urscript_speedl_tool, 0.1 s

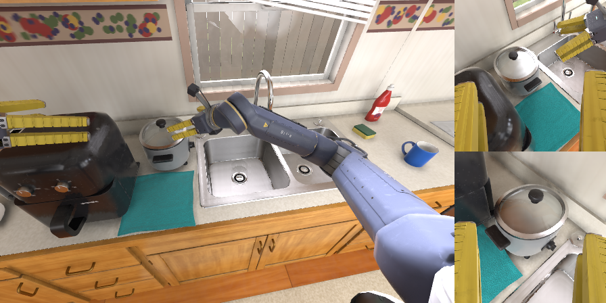R -140 361 533, -69 48 54, 59 -4 80, 110. L -334 213 328, 36 44 82, 91 3 -41, 110. Camera 640, 0 68 73, 100 0 0

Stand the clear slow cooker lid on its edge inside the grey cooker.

speedl(in_tool([0.046, 0.010, 0.113, -0.22, -0.17, 0.19]), a=5) # right
rq_move(0) # right
speedl(in_tool([0.000, 0.000, 0.000, 0.00, 0.00, 0.00]), a=5) # left
rq_move(0) # left
